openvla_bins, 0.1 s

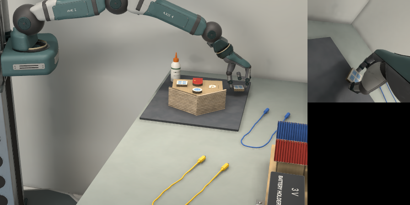R 320 -64 1938, -1 94 34, 100 1 0, 20, tips 15 23 125, 15 72 126, 7 44 70. Base. Camera 762, 1 -92 -40

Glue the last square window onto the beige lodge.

123 116 118 128 129 128 14 128 128 128 128 128 128 128 128 128 128 128 128
